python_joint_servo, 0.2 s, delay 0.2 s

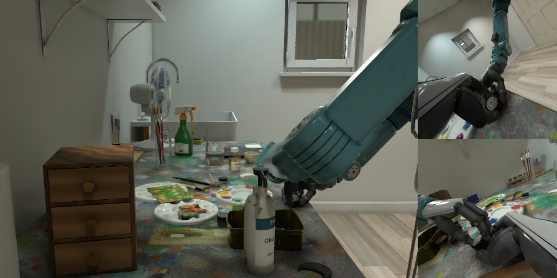R joints 57 17 -109 61 -132 -22 -93, 446 67 770, -27 86 -44, 95 30 0, 13, tips 16 25 124, 16 66 125, 6 41 64. L joints 33 38 -58 90 91 -27 -52, 446 80 786, 11 -36 -92, -44 82 -38, 26, tips 16 -25 124, 22 -70 126, 6 -63 124. Torso joints 332. Camera -105 931 1122, 71 -69 -17, -70 -72 0
right.servo_j([0.993, 0.290, -1.904, 1.068, -2.301, -0.379, -1.630])
right.gripper.move(0.013)
right.move_thumb(0.016, 0.025, 0.124)
right.move_index(0.016, 0.066, 0.125)
right.move_middle(0.006, 0.041, 0.064)
left.servo_j([0.568, 0.670, -1.009, 1.564, 1.590, -0.473, -0.902])
left.gripper.move(0.026)
left.move_thumb(0.016, -0.025, 0.124)
left.move_index(0.022, -0.070, 0.126)
left.move_middle(0.006, -0.063, 0.124)
torso.move(0.332)

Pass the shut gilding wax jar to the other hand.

right.servo_j([0.992, 0.290, -1.902, 1.068, -2.301, -0.379, -1.632])
right.gripper.move(0.000)
right.move_thumb(0.020, 0.064, 0.108)
right.move_index(0.022, 0.029, 0.106)
left.servo_j([0.631, 0.586, -0.956, 1.397, 1.804, -0.783, -1.423])
left.gripper.move(0.011)
left.move_thumb(0.018, -0.063, 0.108)
left.move_index(0.020, -0.044, 0.117)
left.move_middle(0.005, -0.049, 0.118)
